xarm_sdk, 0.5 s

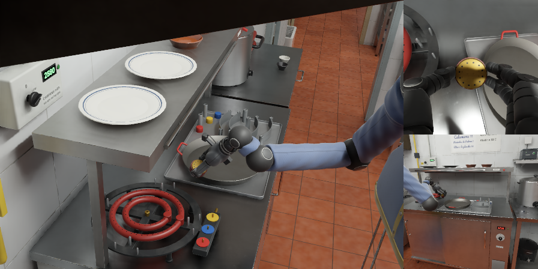R 664 -501 121, 49 -40 -77, -44 -88 17, 54, tips 0 -38 176, 15 38 178, -15 38 178. Base. Camera 579 857 1070, 5 -86 -51, -99 -10 5
arm.set_servo_cartesian([663.8, -500.6, 120.8, 167.7, -37.7, -19.2])
arm.set_gripper_position(300)
arm.move_thumb(0.0, -38.3, 176.3)
arm.move_index(15.2, 37.9, 177.9)
arm.move_middle(-15.2, 38.0, 178.1)
base.move(0.0, 0.0, 0.0)

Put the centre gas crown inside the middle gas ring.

arm.set_servo_cartesian([718.7, -407.3, 129.8, 169.2, -49.9, -10.6])
arm.set_gripper_position(216)
arm.move_thumb(0.0, -26.5, 173.4)
arm.move_index(15.2, 28.3, 176.1)
arm.move_middle(-15.2, 28.3, 176.2)
base.move(0.0, 0.1, 0.0)
